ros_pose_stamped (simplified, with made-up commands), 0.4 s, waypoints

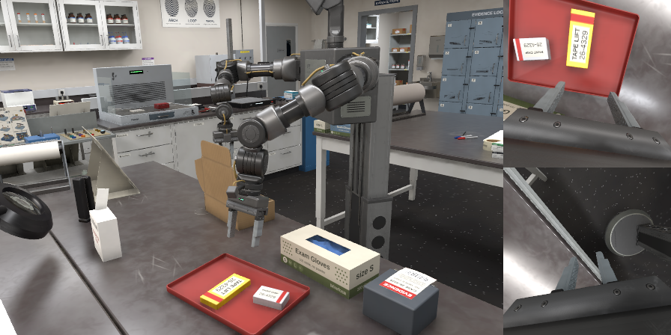R 460 -243 132, 0 0 -100, -100 -4 0, 34. L 541 535 106, 19 13 -97, 57 -82 0, 80. Base. Camera 709 1490 582, -20 -94 -28, -98 21 -4
right_pose: {position: {x: 0.4603, y: -0.2431, z: 0.1317}, orientation: {x: 0.722, y: -0.692, z: 0.000, w: 0.001}}
right_gripper: {position: 0.0343}
left_pose: {position: {x: 0.5407, y: 0.5350, z: 0.1062}, orientation: {x: -0.948, y: -0.296, z: -0.112, w: 0.036}}
left_gripper: {position: 0.0799}
base: {forward: 0.0000, left: 0.0000, turn_left: 0.000}

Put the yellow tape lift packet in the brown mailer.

right_pose: {position: {x: 0.4608, y: -0.2434, z: 0.1318}, orientation: {x: 0.722, y: -0.692, z: 0.000, w: 0.001}}
left_pose: {position: {x: 0.6008, y: 0.6222, z: 0.0913}, orientation: {x: -0.933, y: -0.340, z: -0.111, w: 0.041}}
